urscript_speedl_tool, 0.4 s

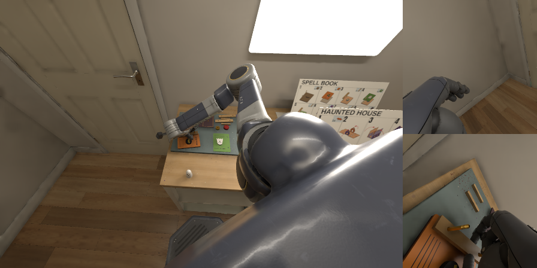R -48 603 469, 39 92 4, -6 -2 100, 6, tips 17 32 105, 18 63 108, 6 45 63, -11 44 55, -22 42 51. L -478 328 -125, -14 93 34, 91 25 -32, 96, tips 15 12 123, 21 -106 124, 4 -106 125, -13 -107 122, -28 -104 102. Base. Head -41 52. Camera 627, 0 79 62, 100 0 0

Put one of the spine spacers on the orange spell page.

speedl(in_tool([0.000, 0.000, 0.000, 0.00, 0.00, 0.00]), a=5) # right
rq_move(234) # right
set_thumb([-0.002, -0.015, 0.004]) # right
set_index([-0.002, 0.016, 0.005]) # right
set_middle([0.000, 0.000, 0.000]) # right
set_ring([0.000, 0.000, 0.000]) # right
set_little([0.000, 0.000, 0.000]) # right
speedl(in_tool([0.000, 0.000, 0.000, 0.00, 0.00, 0.00]), a=5) # left
rq_move(0) # left
set_thumb([0.000, 0.000, 0.000]) # left
set_index([0.000, 0.000, 0.000]) # left
set_middle([0.000, 0.000, 0.000]) # left
set_ring([0.000, 0.000, 0.000]) # left
set_little([0.000, 0.000, 0.000]) # left
set_base([0.000, 0.000, 0.000])
set_head([0.00, 0.00])
